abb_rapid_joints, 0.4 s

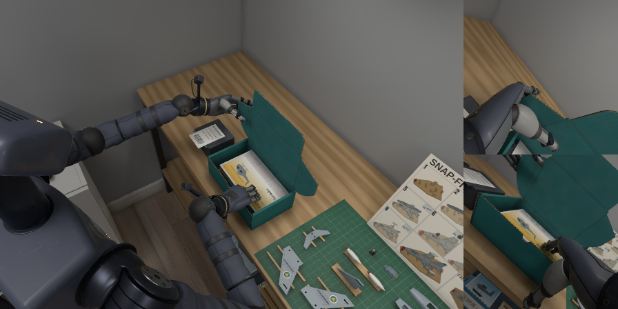R joints 28 30 -59 118 -9 -87 70, 502 -107 881, 26 -3 -97, 96 -14 26, 96, tips 15 -16 121, 21 106 124, 4 109 124, -13 108 121, -28 105 102. L joints 50 22 -45 71 54 -29 86, 746 42 1027, 29 -93 -22, -90 -34 26, 96, tips 15 13 123, 21 -104 125, 4 -106 126, -13 -107 122, -28 -104 102. Torso joints 739. Base. Camera 26 -460 1837, 51 40 -76, 61 -79 -1
T_ROB_R: MoveAbsJ [27.8,29.8,-59.0,117.8,-9.3,-86.7,69.9], vmax, fine, tool0;
T_ROB_R: g_MoveTo 96.0;
T_ROB_R: Set_thumb [14.7,-15.7,121.0];
T_ROB_R: Set_index [20.8,106.5,123.9];
T_ROB_R: Set_middle [4.0,109.1,124.2];
T_ROB_R: Set_ring [-12.6,108.4,120.8];
T_ROB_R: Set_little [-28.1,104.7,102.0];
T_ROB_L: MoveAbsJ [49.8,21.6,-44.9,70.9,54.3,-28.9,85.7], vmax, fine, tool0;
T_ROB_L: g_MoveTo 96.0;
T_ROB_L: Set_thumb [14.9,12.6,122.8];
T_ROB_L: Set_index [20.8,-104.5,124.6];
T_ROB_L: Set_middle [4.1,-106.2,125.6];
T_ROB_L: Set_ring [-12.6,-106.6,121.6];
T_ROB_L: Set_little [-28.2,-104.4,102.2];
Set_torso [739.0];
Set_base [0.0,0.0,0.0];

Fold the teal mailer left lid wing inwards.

T_ROB_R: MoveAbsJ [27.7,30.2,-59.8,116.9,-9.3,-85.6,71.0], vmax, fine, tool0;
T_ROB_R: g_MoveTo 73.3;
T_ROB_R: Set_thumb [15.7,10.2,125.0];
T_ROB_R: Set_index [20.8,91.4,128.3];
T_ROB_R: Set_middle [3.7,98.2,126.2];
T_ROB_R: Set_ring [-12.6,106.5,121.4];
T_ROB_R: Set_little [-28.0,104.1,102.1];
T_ROB_L: MoveAbsJ [44.5,26.5,-42.9,82.0,48.9,-31.3,92.4], vmax, fine, tool0;
T_ROB_L: Set_thumb [14.9,12.2,123.2];
T_ROB_L: Set_index [20.8,-106.2,124.3];
T_ROB_L: Set_middle [4.1,-106.3,125.6];
T_ROB_L: Set_little [-28.5,-105.0,101.8];
Set_torso [738.1];
